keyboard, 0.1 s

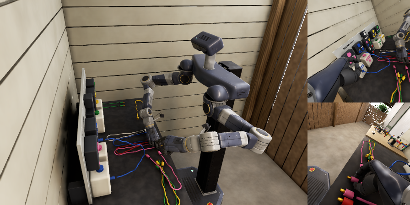R 47 998 1117, 19 98 0, 25 -5 -97, 9, tips 15 34 125, 24 58 126, 6 57 125, -10 40 64, -21 39 58. L 82 679 723, -20 94 27, 88 30 -38, 0, tips 32 -78 94, 29 -110 121, 5 -40 64, -10 -38 58, -22 -38 54. Base. Camera 1014, 1 51 86, 100 -2 0

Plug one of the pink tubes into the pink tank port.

R> r1 x9 index 0 -1 -1 middle 1 -1 -1 ring 0 0 -1
